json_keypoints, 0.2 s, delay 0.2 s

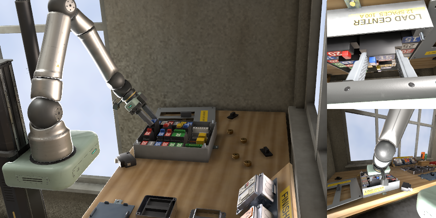R 317 329 93, 65 0 -76, 0 100 0, 49. Camera 779 -1079 703, -26 90 -36, 97 25 -7
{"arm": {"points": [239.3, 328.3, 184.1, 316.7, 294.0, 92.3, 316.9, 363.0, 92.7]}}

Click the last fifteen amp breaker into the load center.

{"arm": {"points": [242.6, 328.2, 157.3, 320.0, 299.1, 65.4, 320.1, 358.1, 65.8]}}
